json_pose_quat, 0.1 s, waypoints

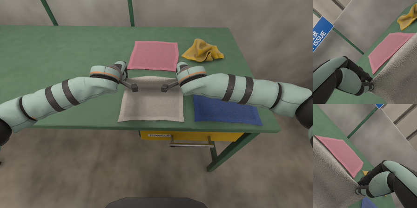R 598 -89 915, 35 0 -94, 94 -1 35, 0, tips 13 31 106, 18 44 106, 7 43 106. L 601 128 915, 35 0 -94, -94 2 -35, 0, tips 13 -31 105, 19 -44 106, 3 -40 106. Base. Head 0 45. Camera 150 0 1342, 60 0 -80, 0 -100 0
{"right": {"position": [0.598, -0.089, 0.915], "rotation": [0.125, 0.701, 0.691, 0.125], "gripper": 0.000, "thumb": [0.013, 0.031, 0.106], "index": [0.018, 0.044, 0.106], "middle": [0.007, 0.043, 0.106]}, "left": {"position": [0.601, 0.128, 0.915], "rotation": [0.126, -0.689, 0.702, -0.125], "gripper": 0.000, "thumb": [0.013, -0.031, 0.105], "index": [0.019, -0.044, 0.106], "middle": [0.003, -0.040, 0.106]}, "base": [0.000, 0.000, 0.000], "head": [0.000, 0.784]}

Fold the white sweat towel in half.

{"right": {"position": [0.584, -0.089, 0.918], "rotation": [0.149, 0.696, 0.688, 0.144], "thumb": [0.017, 0.066, 0.088], "index": [0.015, 0.021, 0.094], "middle": [0.004, 0.032, 0.099]}, "left": {"position": [0.588, 0.128, 0.918], "rotation": [0.145, -0.686, 0.698, -0.145], "thumb": [0.016, -0.062, 0.089], "index": [0.015, -0.021, 0.095], "middle": [0.005, -0.029, 0.099]}, "head": [0.000, 0.787]}
